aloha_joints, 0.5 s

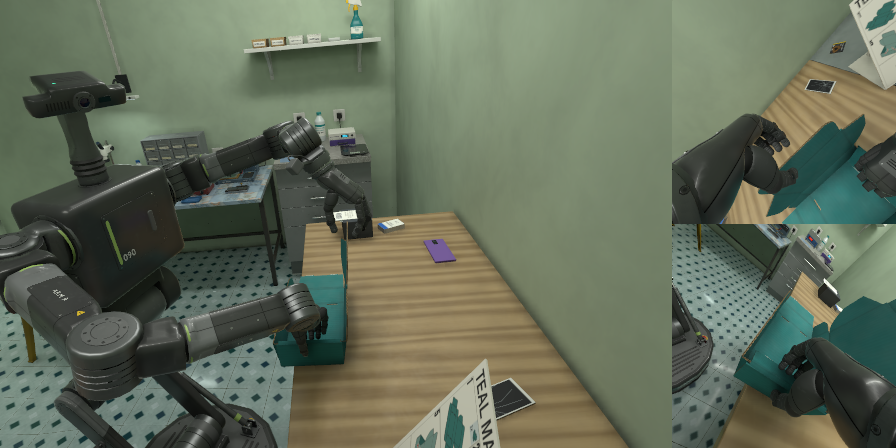R joints 81 21 -94 73 119 -60 -67, 473 2 907, 0 3 -100, -30 95 3, 33, tips 16 25 124, 21 73 125, 4 73 125, -12 72 121, -27 72 109. L joints 106 32 -86 90 75 -87 63, 547 131 1150, -9 -1 -100, -99 -9 9, 34, tips 15 -23 124, 21 -71 126, 4 -72 125, -12 -72 122, -28 -74 109. Torso joints 331. Base. Camera 805 -613 1548, -32 84 -44, 95 31 -8
[1.858, 0.564, -1.508, 1.573, 1.307, -1.526, 1.091, 0.35, 0.015, -0.023, 0.124, 0.021, -0.071, 0.126, 0.004, -0.072, 0.125, -0.012, -0.072, 0.122, -0.028, -0.074, 0.109, 1.412, 0.374, -1.640, 1.282, 2.069, -1.052, -1.170, 0.34, 0.016, 0.025, 0.124, 0.021, 0.073, 0.125, 0.004, 0.073, 0.125, -0.012, 0.072, 0.121, -0.027, 0.072, 0.109, 0.331, 0.000, 0.000, 0.000]

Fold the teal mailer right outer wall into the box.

[1.784, 0.578, -1.546, 1.590, 1.299, -1.482, 1.108, 0.35, 0.015, -0.022, 0.125, 0.021, -0.071, 0.125, 0.004, -0.072, 0.125, -0.013, -0.072, 0.122, -0.028, -0.073, 0.109, 1.408, 0.373, -1.642, 1.279, 2.067, -1.049, -1.172, 0.33, 0.016, 0.025, 0.123, 0.021, 0.073, 0.125, 0.004, 0.072, 0.124, -0.012, 0.072, 0.121, -0.027, 0.072, 0.109, 0.333, 0.000, 0.000, 0.000]
